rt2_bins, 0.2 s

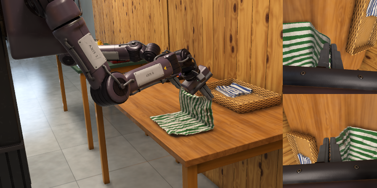R 648 -104 160, 60 1 -80, -80 0 -60, 2. L 646 143 146, 60 1 -80, 80 1 60, 3. Base. Camera -70 -1170 588, 36 88 -30, 92 -39 -6

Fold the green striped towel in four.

0 113 131 120 128 122 128 249 117 129 120 128 122 128 246 128 128 128
